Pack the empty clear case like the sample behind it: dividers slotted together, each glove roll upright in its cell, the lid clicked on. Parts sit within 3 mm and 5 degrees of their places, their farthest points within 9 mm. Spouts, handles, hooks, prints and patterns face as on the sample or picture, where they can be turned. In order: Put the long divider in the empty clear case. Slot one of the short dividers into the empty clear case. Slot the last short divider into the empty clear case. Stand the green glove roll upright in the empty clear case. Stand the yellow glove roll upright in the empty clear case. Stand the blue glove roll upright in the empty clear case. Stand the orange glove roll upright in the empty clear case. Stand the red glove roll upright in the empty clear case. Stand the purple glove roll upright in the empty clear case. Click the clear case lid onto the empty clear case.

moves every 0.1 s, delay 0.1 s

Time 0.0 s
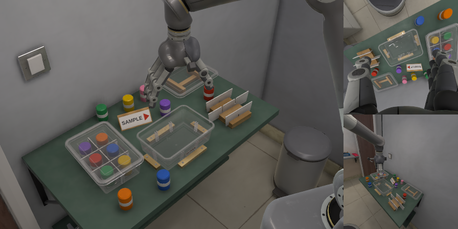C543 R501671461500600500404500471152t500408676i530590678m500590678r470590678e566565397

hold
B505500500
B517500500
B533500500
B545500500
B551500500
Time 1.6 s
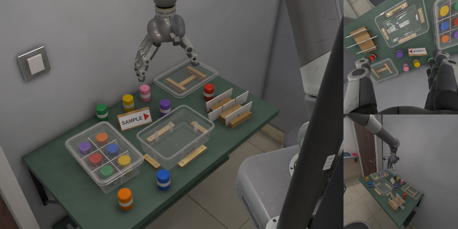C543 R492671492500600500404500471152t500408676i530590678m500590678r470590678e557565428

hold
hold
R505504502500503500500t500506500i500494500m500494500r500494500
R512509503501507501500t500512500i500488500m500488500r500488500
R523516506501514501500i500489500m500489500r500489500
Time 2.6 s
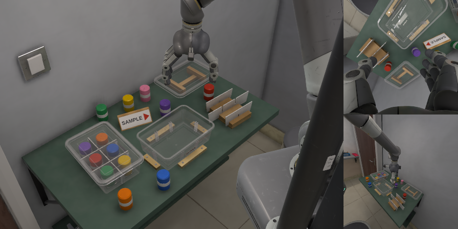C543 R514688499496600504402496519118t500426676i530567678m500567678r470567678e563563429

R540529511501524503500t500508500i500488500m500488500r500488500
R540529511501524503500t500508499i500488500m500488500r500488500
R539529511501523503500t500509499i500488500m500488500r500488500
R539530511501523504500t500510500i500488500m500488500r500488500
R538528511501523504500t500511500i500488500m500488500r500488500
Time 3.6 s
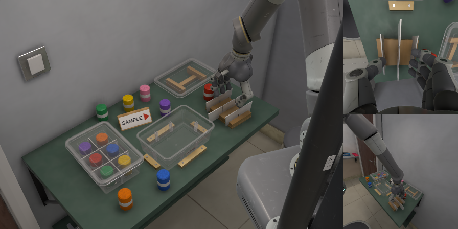C543 R547714509491599510438486577055t500452676i530531678m500530678r470530678e570569441

R500500499t500512500i500489500m500489500r500489500
Rt500512500i500495500m500495500r500495500
Rt500512500i500495500m500496500r500496500
Rt500512500
Rt500513500i500498500
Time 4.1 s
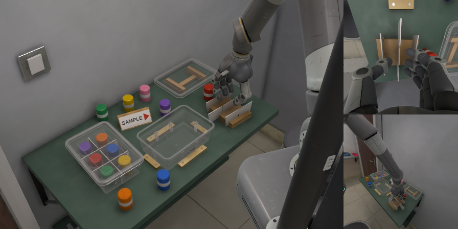C543 R547714508492599511438486577028t500469676i530520678m500520678r470520678e569569441

Rt500503499i500497499m500497499r500497499
Rt500508497i500492498m500492498r500492498
R500509500t500505500i500495500m500495500r500495500
R500524500t500504501
R499526500t500502501i500497501m500497501r500497501
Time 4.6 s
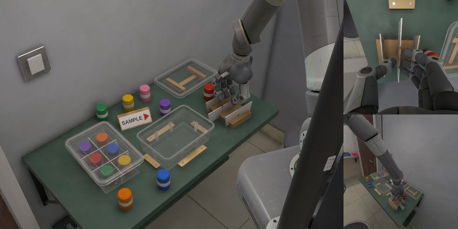C543 R547719508492599511438487577013t500479675i530515678m500515678r470515678e569572444

R499514500t500504500i500496500m500496500r500496500
R500504500t500505500i500495500m500495500r500495500
Ri500495500m500495500r500495500
Rt500504500i500495500m500495500r500495500
Rt500505500
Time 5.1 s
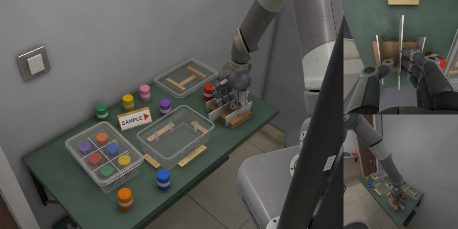C543 R547723508492599511438486577002t500483676i530509678m500509678r470509678e568574447

Rt500502500
Rt500508497i500496498m500496498r500496498
R500495500t500516492i500492496m500492496r500492496
R500488500t500522488i500489494m500489494r500489494
R500477499t500520489
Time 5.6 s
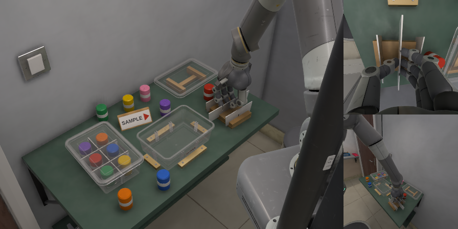C543 R546721509492599511438486577000t500486675i530507677m500507677r470507677e569572445

R500466498t500520490i500489495m500489495r500489495
R494460494
R484460487
R473468478499499500500
R465481471500498500500
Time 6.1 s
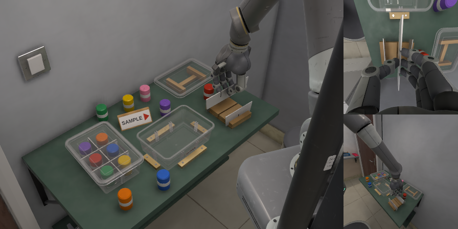C543 R540701503491599511438486577000t500486675i530507677m500507677r470507677e569562429

R461490468500498500500
R459492467499498500500
R459492466499497500500
R459492466
R460492466500498500500
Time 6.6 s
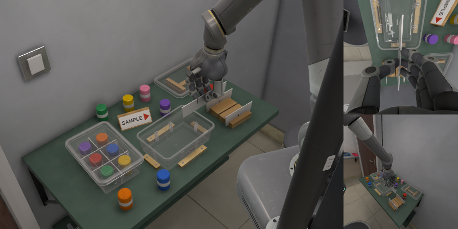C543 R517696484491599510434486574000t500486675i530507677m500507677r470507677e563559418

R460493466500498500500
R463500469500498500500
R468511474499498500500
R478526482
R489539492500499501500
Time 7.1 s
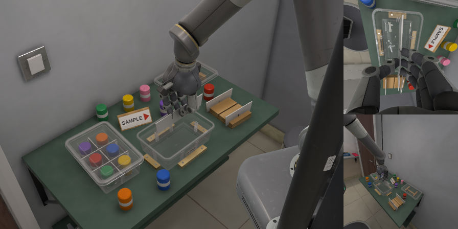C543 R499700469492599510432487572000t500486675i530507677m500507677r470507677e555560416

R497538497
R500526500
R501514500
hold
hold
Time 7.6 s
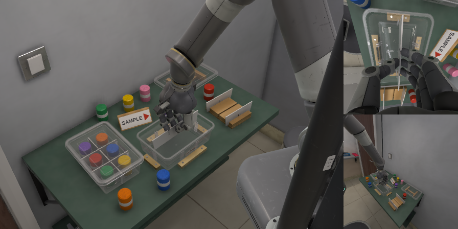C543 R498713468491599510432486572000t500486675i530507677m500507677r470507677e549565422

hold
hold
R500504501498500499500
R499508502497500499500
R499511502
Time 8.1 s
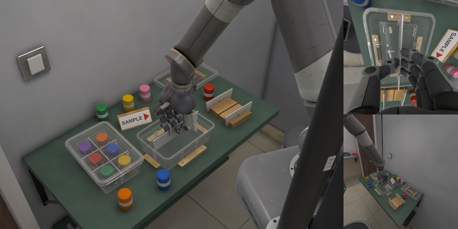C543 R498714468491599508432489572000t500486675i530507677m500507677r470507677e548566424

R500513501
R500517500
R500520500
R500518500
R500513500
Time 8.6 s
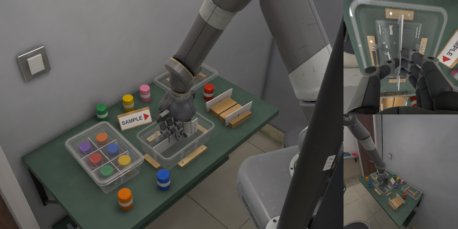C543 R498724469491599507431489572000t500486675i530507677m500507677r470507677e543571429

R500507499
hold
R501502500
hold
Rt500515494i500491497m500491497r500492497
R501501500t500505498i500497499m500497499r500497499
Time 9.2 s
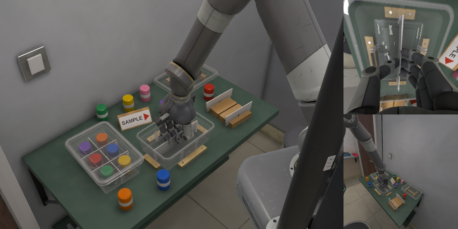C543 R498725468491599508431488572000t500486675i530507677m500507677r470507677e542572430

R501499500t500499500i500501500m500501500r500501500
Rt500498500i500502500m500502500r500502500
R500499500t500497500i500503500m500503500r500503500
R500493500t500496500i500504500m500504500r500504500
R501484501t500492500i500510500m500510500r500510500
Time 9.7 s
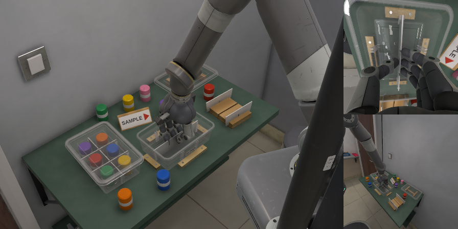C543 R498724468491599507432489572004t500483675i530510678m500510678r470510677e543571429

R506472503t500495500
R512465506t500498500
R525472513500501500500
R537483521500502500500
R543492524500502500500i500501500
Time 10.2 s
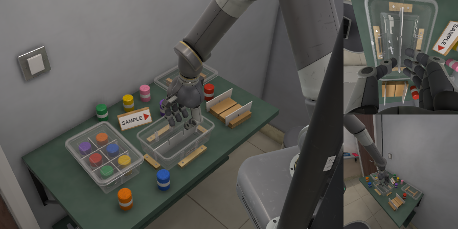C543 R508710474491599508433488573017t500478675i530519678m500519678r470519678e556563424

R545497525500502500500
R546499525501502500500m500501500
R546498525501502500500
R546498525500502499500
R546498525500502499500
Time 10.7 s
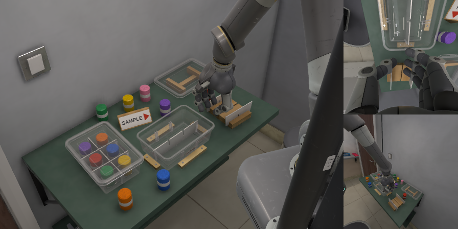C543 R534708488491599509435487575018t500478675i530520678m500520678r470519678e568562428

R545499525501502500500
R545501524501502500500
R538509520501502500500
R529517516
R516520509
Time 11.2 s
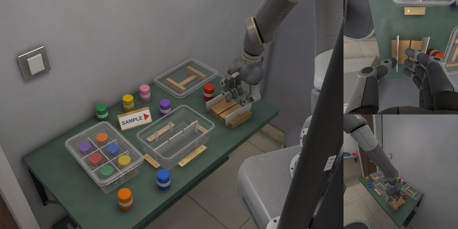C543 R556712500491599510438486577018t500478675i530520678m500520678r470519678e578565435

R505516503
R500509500
hold
hold
hold
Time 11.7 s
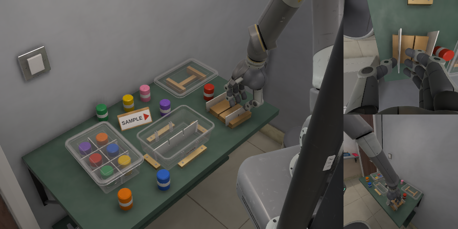C543 R557716501491599511438486577018t500478675i530520678m500520678r470519678e578567439

R500510500t500504500i500495500m500496500r500496500
R500520500
R501517500m500496500
R500508500500501500500t500504500i500495500m500496500r500496500
R500502499i500495500m500496500r500496500
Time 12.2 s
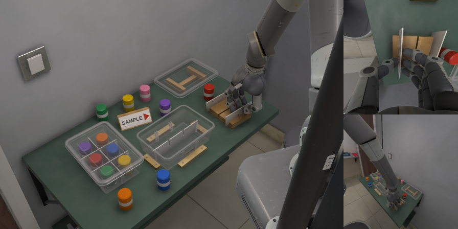C543 R557723501491599510438486577010t500482675i530514678m500515678r470515678e577570444

Rt500504500i500495500m500496500
Rt500504500i500495500m500496500r500496500
Ri500495500m500496500r500496500
Rt500504500m500496500r500496500
R500499500t500499500i500499499m500501500r500501500
